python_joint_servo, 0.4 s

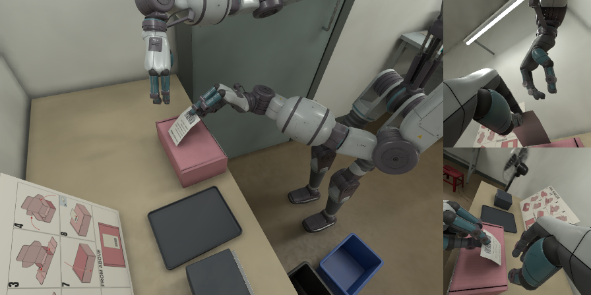R joints 72 21 -47 61 79 -75 -49, 850 -69 1007, 1 3 -100, 28 96 3, 26, tips 21 35 154, 30 81 155, 6 81 155. L joints 31 7 -47 87 -84 -64 103, 767 -16 961, 91 17 -37, -32 -28 -91, 0, tips 21 -51 152, 25 -65 154, 9 -55 79. Torso joints 551. Base. Camera 892 565 1474, -24 -62 -75, -96 28 7
right.servo_j([1.255, 0.363, -0.820, 1.066, 1.381, -1.310, -0.856])
right.gripper.move(0.026)
right.move_thumb(0.021, 0.035, 0.154)
right.move_index(0.030, 0.081, 0.155)
right.move_middle(0.006, 0.081, 0.155)
left.servo_j([0.540, 0.120, -0.812, 1.518, -1.468, -1.110, 1.790])
left.gripper.move(0.000)
left.move_thumb(0.021, -0.051, 0.152)
left.move_index(0.025, -0.065, 0.154)
left.move_middle(0.009, -0.055, 0.079)
torso.move(0.551)
base.move(0.000, 0.000, 0.000)

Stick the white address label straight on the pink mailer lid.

right.servo_j([1.256, 0.334, -0.827, 1.038, 1.398, -1.329, -0.925])
left.servo_j([0.535, 0.116, -0.805, 1.495, -1.472, -1.113, 1.863])
left.move_thumb(0.024, -0.065, 0.146)
left.move_index(0.027, -0.052, 0.149)
